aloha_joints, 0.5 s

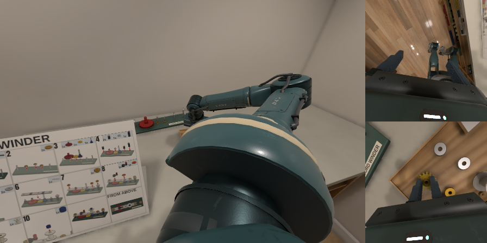R joints 76 113 -98 110 -112 66 89, 233 -625 37, 4 -32 -95, -100 -9 -1, 21. L joints -3 124 33 118 -46 96 -138, 306 294 338, 0 0 -100, 0 -100 0, 110. Torso joints 346. Base. Head -66 34. Camera 66 -81 493, 34 -75 -56, -91 -41 0
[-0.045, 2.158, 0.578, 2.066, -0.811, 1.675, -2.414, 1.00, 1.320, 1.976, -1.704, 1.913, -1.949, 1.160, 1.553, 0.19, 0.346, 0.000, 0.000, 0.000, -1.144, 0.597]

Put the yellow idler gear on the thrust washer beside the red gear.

[-0.047, 2.161, 0.579, 2.063, -0.810, 1.674, -2.415, 1.00, 1.388, 1.942, -1.510, 1.884, -1.865, 1.399, 1.473, 0.09, 0.346, 0.000, 0.000, 0.000, -1.144, 0.597]
